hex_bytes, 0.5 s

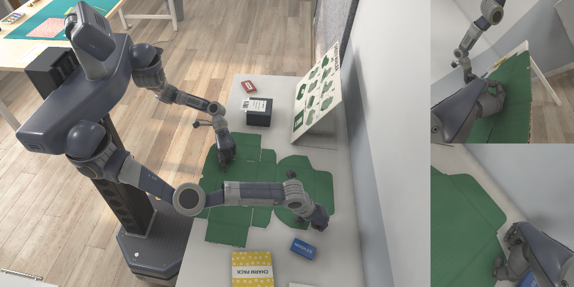R 246 971 479, -14 99 -1, 99 14 5, 22, tips 17 21 106, 17 73 107, 6 43 75, -10 40 66, -21 39 60. L -42 990 775, 9 90 -42, -18 43 88, 0, tips 32 -80 92, 28 -111 122, 6 -40 63, -10 -37 59, -22 -37 55. Base. Camera 973, -6 74 67, 100 8 0

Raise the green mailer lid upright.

84A79383D800800800C6D8008008008007F380C8008008008008008008008008007FD81D82C800800800FFF80081D80C8058077E8800800800800800800800800800800800800
